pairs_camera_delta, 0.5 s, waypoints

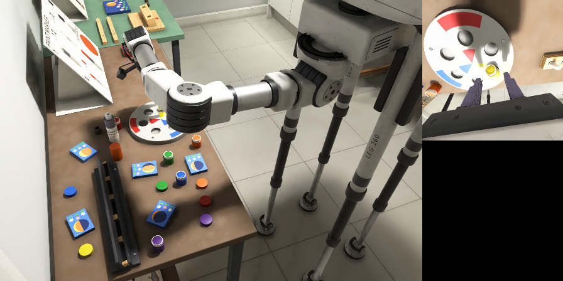R -167 -145 1153, 18 62 76, -47 -62 63, 48. Base. Camera 1534, 1 -72 -70

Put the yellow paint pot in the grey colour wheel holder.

position x=-18 y=+13 z=-8 rotation rx=+11.0 ry=-0.1 rz=-22.1 | base forward=+0 left=+0 turn_left=+0.0
